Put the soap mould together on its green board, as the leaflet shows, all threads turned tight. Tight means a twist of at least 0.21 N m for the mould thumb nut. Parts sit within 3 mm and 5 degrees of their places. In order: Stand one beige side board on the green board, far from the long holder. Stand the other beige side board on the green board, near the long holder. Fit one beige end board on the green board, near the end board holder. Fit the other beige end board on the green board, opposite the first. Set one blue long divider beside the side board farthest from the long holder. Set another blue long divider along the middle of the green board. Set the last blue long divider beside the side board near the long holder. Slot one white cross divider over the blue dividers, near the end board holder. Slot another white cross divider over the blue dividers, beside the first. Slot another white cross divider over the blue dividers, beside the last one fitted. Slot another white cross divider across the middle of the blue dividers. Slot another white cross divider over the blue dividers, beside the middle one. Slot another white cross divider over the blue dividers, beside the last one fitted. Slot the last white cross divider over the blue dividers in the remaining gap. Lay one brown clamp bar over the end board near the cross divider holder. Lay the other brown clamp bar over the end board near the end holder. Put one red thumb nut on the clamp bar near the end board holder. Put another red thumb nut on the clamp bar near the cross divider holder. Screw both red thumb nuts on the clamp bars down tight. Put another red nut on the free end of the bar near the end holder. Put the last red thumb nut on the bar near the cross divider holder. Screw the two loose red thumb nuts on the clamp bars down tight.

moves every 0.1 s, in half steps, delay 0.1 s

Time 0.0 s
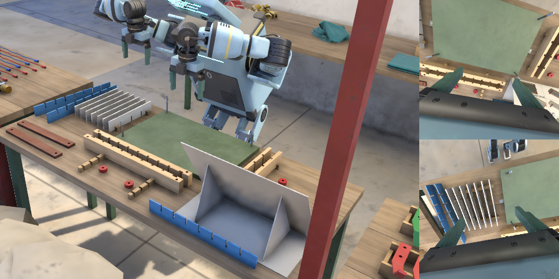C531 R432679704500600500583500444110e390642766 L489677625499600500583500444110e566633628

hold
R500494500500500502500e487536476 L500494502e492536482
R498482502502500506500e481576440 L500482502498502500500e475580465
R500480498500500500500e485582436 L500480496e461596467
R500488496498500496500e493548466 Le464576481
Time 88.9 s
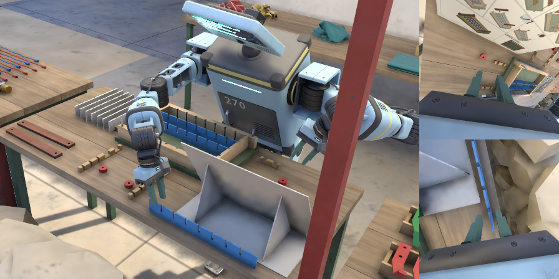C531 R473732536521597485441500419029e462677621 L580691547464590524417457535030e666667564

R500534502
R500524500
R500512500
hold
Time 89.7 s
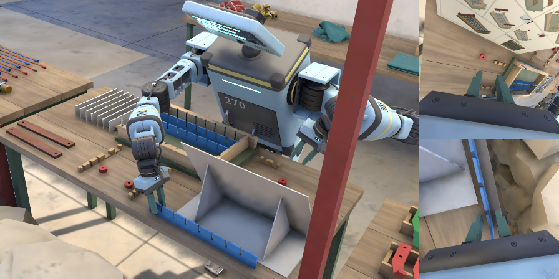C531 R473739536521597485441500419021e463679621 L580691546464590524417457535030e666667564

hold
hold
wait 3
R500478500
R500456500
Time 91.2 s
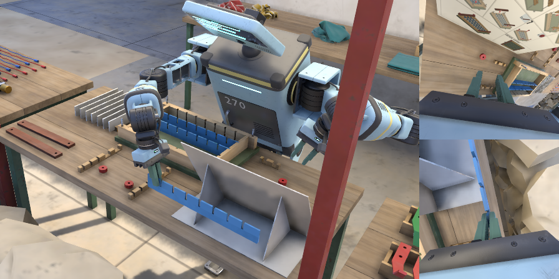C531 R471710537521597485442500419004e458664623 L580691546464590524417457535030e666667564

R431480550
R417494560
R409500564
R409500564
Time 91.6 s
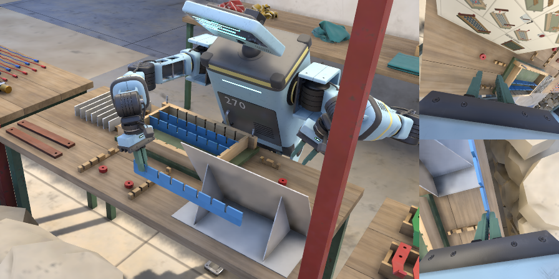C531 R457707547521597485441500419004e447664631 L580691546464590524417457535030e666667564

R411500564e445498563
R411500564
R411498564
R411500564
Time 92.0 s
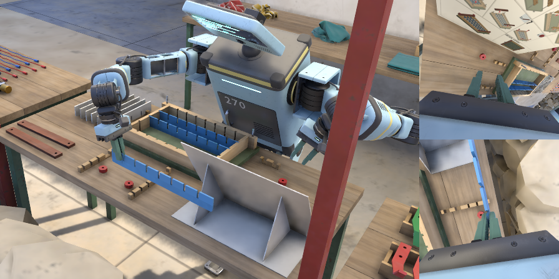C531 R438707561521597485442500419004e435664645 L580691546464590524417457535030e666667564

R411500564
R411500564
R411500566
R418498570
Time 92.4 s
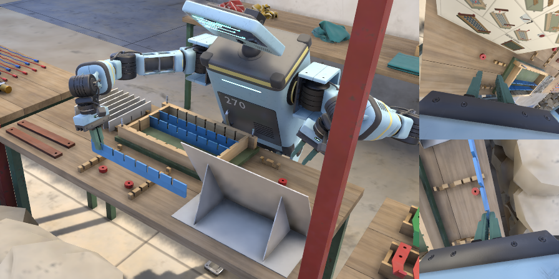C531 R415707578521597485442500419004e426665659 L580691546464590524417457535030e666667564

R446498583
R478500595
R518500598
R550498593e481502610
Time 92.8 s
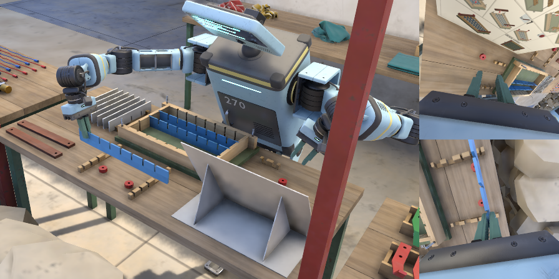C531 R406707594521597485441500419004e421666673 L580691546464590524417457535030e666667564

R564498591e490500608
R566498591e498504604
R566498589e504502596
R566502591e510504592
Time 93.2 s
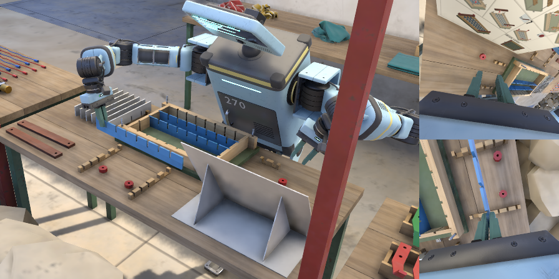C531 R418706614520597485441499419004e419667697 L580690546464590524417457535030e666667564

R566498591e516502592 Le500496500
R566496589500498498500e522498592
R564500589
R562502585
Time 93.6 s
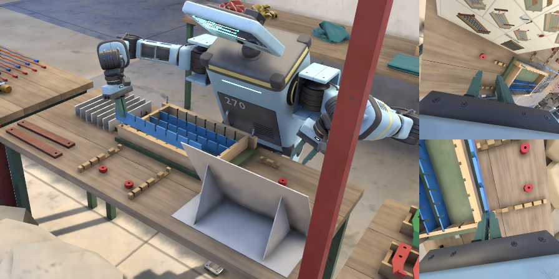C531 R432706634520597485442499419004e422667718 L580690546464590524417457535030e666667564

R552502571
R543508557
R531516543
R523524531
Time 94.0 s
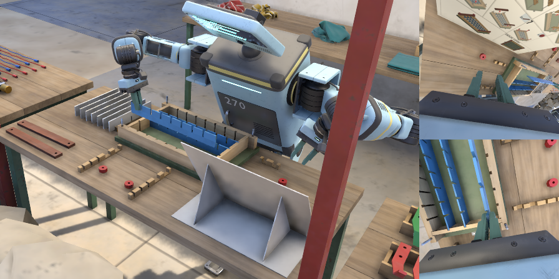C531 R443708651520597485442500418004e429668734 L580691547464590524417457535030e666667564

R517532522
R512536516
R506536510
R502530504
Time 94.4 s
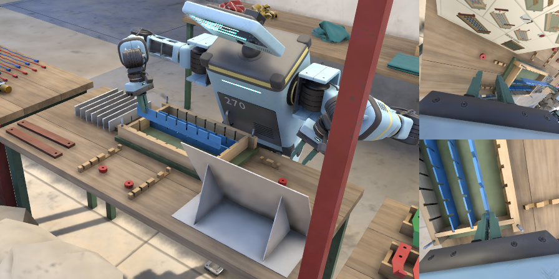C531 R448715656521597486442500418004e433668741 L580691546464590524417457535030e666667564

R500518500
hold
hold
R500498500
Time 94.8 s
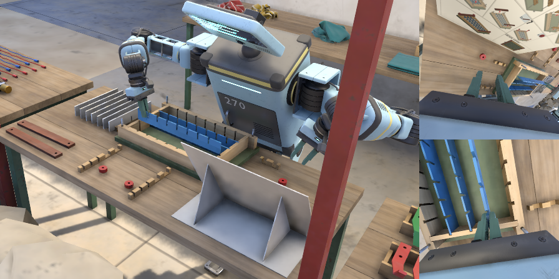C531 R448719657521597486442500418004e433669741 L580691546464590524417457535030e666667564

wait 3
R502502500
R502506500498500498500
R500510500
R500510500
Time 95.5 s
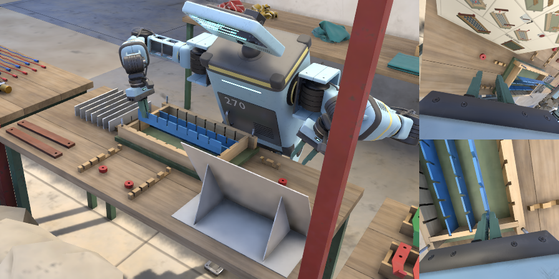C531 R448719657521597485442500418004e434669742 L580691546464590524417457535030e666667564

R500510500
R500510500500500500500
R500510500
R502510500
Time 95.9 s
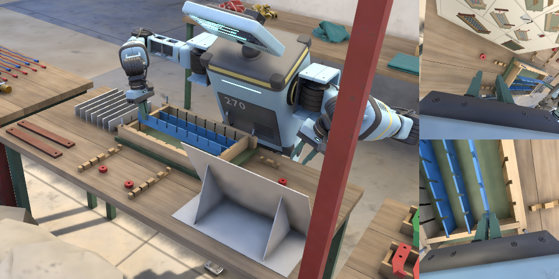C531 R448722657521597485442500418004e434669742 L580691546464590524417457535030e666667564

R502510500
R500512500
R500512500
R500510500
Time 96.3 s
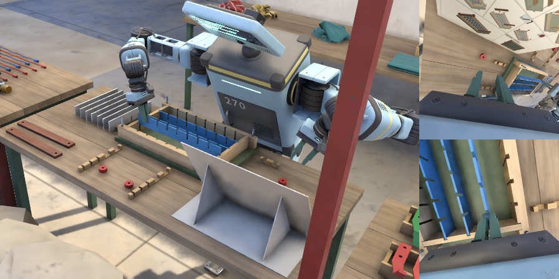C531 R448725657521597485442500418004e434669742 L580691546464590524417457535030e666667564

R500510500500500500500
R500510500
R500510498
R500510500
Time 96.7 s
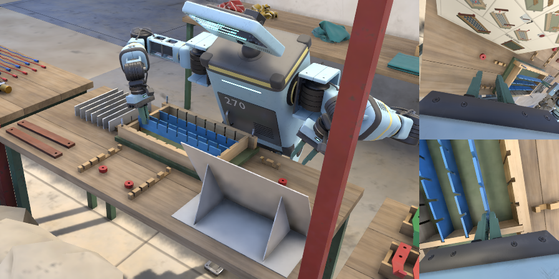C531 R448727657520597486442500418004e434669741 L580691546464590524417457535030e666667564

R500512500
R500512500
R500510500500500500500
R500510500
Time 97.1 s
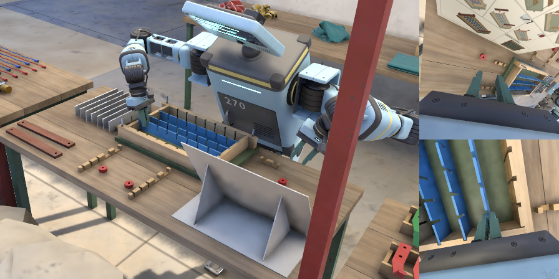C531 R448730657520597486442500418004e433669741 L580691546464590524417457535030e666667564

R500510500
R500510500
R500510500
R500510500
